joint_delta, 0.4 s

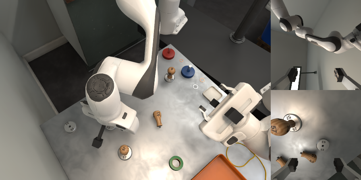R joints 16 42 10 82 -8 57 5, 722 -67 103, 0 0 -100, 39 -92 0, 76. L joints -1 8 3 153 112 109 -128, 470 142 255, 20 -88 44, 88 -4 -48, 76. Camera 822 163 796, -33 -34 -88, -71 70 0

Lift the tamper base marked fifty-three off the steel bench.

R467515504574489413423501 L488499512501501499969500
